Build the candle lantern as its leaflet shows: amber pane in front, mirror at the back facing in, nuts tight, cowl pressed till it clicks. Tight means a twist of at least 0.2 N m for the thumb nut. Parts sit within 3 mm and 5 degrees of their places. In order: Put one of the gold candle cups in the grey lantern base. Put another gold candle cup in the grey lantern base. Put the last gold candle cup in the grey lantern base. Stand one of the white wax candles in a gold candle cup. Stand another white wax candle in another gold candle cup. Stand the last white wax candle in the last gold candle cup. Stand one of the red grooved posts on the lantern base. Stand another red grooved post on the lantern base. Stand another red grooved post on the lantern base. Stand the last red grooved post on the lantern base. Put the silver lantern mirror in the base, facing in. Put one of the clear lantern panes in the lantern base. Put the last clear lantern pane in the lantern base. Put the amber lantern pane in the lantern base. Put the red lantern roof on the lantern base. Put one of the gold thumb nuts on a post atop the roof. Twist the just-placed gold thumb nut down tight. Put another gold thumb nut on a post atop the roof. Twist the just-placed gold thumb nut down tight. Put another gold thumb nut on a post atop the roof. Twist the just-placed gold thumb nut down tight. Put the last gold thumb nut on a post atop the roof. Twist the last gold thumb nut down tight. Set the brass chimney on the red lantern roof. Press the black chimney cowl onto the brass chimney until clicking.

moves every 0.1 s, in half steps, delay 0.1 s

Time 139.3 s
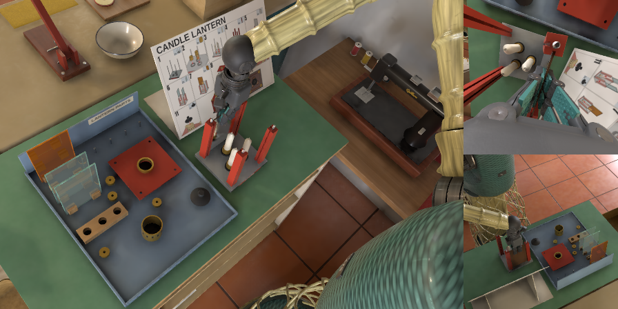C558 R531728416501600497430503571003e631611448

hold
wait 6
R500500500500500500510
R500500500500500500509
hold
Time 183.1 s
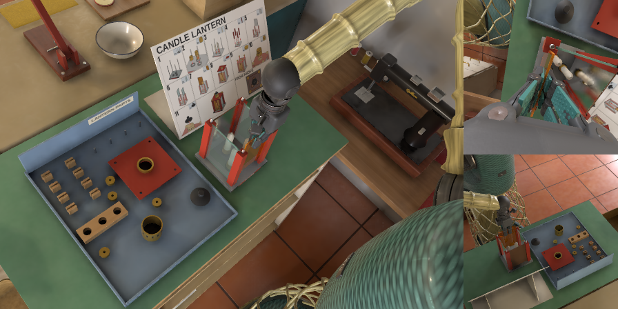C558 R552723394502600499430502571003e642605446

R500534500
R500522500
R500510498
hold
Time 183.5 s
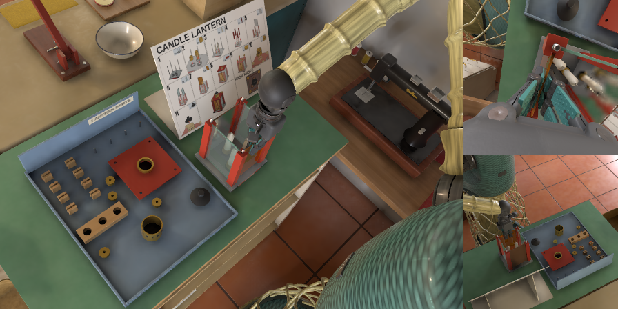C558 R552728395501600499430502571003e639607447

hold
hold
R500500500
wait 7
R500500500500500500510
R500500500500500500509
hold
hold
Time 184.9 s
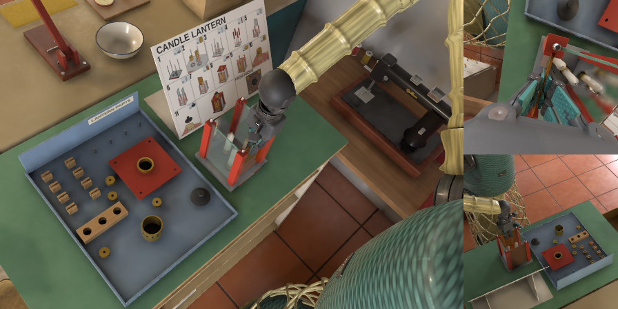C558 R552728395501600499430502571003e639606447

hold
hold
R499492498
R497470497
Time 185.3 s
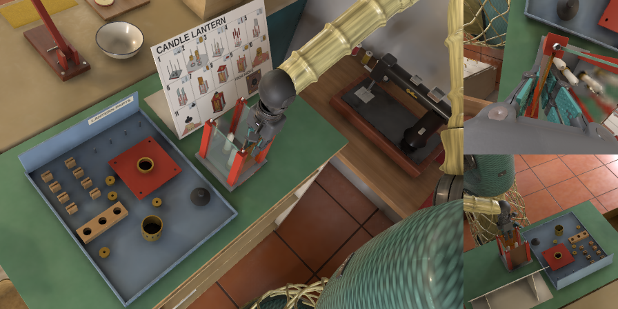C558 R552728395501600499430502571015e639606447

R494444499
R486422499500500500503e524472485
R474414496500500498507e512470484
R455420497e486468480
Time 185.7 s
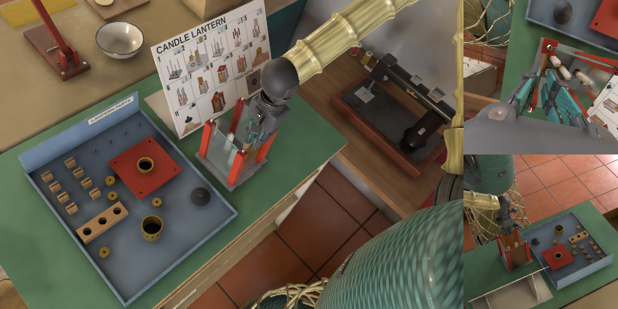C558 R550717394501600499430502572015e644602444

R435438498500500500507e460470480
R417466496500500500500e430476483
R406492495500500500507e407488483
R404516497e402502486
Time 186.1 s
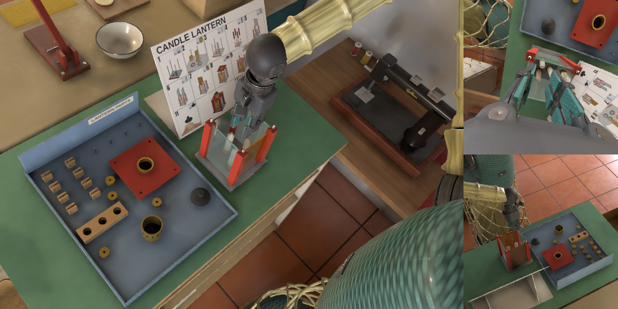C558 R537703394502600499430502572029e635595440

R408530498502502500506e404510489
R412540497
R412544497500500502506
R412546497500500502500
